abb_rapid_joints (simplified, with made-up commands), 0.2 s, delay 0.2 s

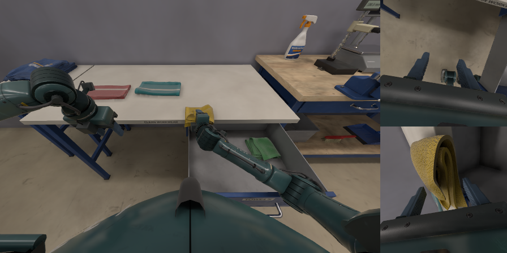R joints 34 19 -58 104 -15 -66 -26, 564 -37 837, 91 12 -40, -40 2 -91, 75. L joints 89 71 -84 128 -100 86 56, 404 276 924, 27 0 -96, -2 -100 0, 57. Torso joints 325. Base. Head 0 46. Camera 110 0 1255, 70 0 -72, 0 -100 0
T_ROB_R: MoveAbsJ [34.2,19.3,-58.1,103.9,-15.3,-65.8,-25.8], v10, fine, tool0;
T_ROB_R: g_MoveTo 75.4;
T_ROB_L: MoveAbsJ [88.9,71.4,-83.6,128.1,-99.9,85.7,55.5], v10, fine, tool0;
T_ROB_L: g_MoveTo 56.6;
Set_torso [325.4];
Set_base [0.0,0.0,0.0];
Set_head [0.0,45.7];

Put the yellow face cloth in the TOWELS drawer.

T_ROB_R: MoveAbsJ [34.2,19.3,-58.1,103.7,-15.4,-65.6,-25.7], v10, fine, tool0;
T_ROB_R: g_MoveTo 54.4;
Set_base [-0.2,0.0,0.0];
Set_head [-0.1,45.8];
